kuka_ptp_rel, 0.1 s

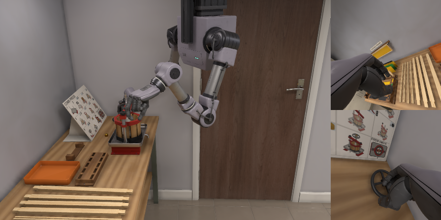R joints -18 35 78 -4 -55 91, 293 -618 46, 0 1 -100, 25 -97 -1, 33, tips 15 23 125, 23 71 125, 5 71 126, -11 40 66, -27 38 60. L joints 15 2 132 -1 -92 -1, 509 288 410, 29 6 -95, -96 0 -29, 22, tips 15 -28 124, 22 -66 126, 5 -65 125, -11 -40 66, -27 -37 60. Torso joints 785. Base. Camera 834 1235 815, -40 -84 -36, -90 44 -3

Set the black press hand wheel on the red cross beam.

R: PTP_REL {A1 0.00, A2 0.03, A3 -0.08, A4 0.01, A5 0.09, A6 0.02}
